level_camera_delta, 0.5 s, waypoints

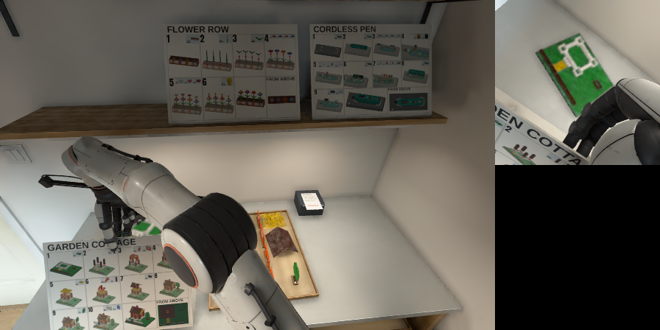R -391 566 453, 4 88 -47, -8 47 88, 21, tips 21 44 176, 34 86 178, 9 86 178, -14 57 94, -31 56 85. Base. Camera 823, 0 54 84, 100 0 0

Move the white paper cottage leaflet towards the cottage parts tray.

R500501501500499500484t500508500i500490500m500490500r500499500l500500500 B500500500
